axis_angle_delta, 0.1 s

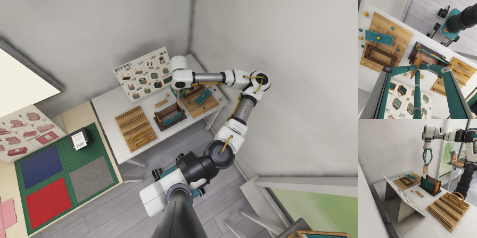R 449 -274 258, 0 1 -100, 4 100 1, 4, tips 0 -8 200, 8 4 199, -7 4 200. Base. Camera 30 -38 1122, 31 -18 -93, -50 -87 0

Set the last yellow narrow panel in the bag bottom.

position: -0.1 -1.0 -0.1; rotation: -0.12 0.14 0.98 2.4; gripper: 0.0; thumb: 0.0 1.1 -0.4; index: -0.4 -0.8 -0.3; middle: 0.5 -0.8 -0.3
base: 0.0 0.0 0.0
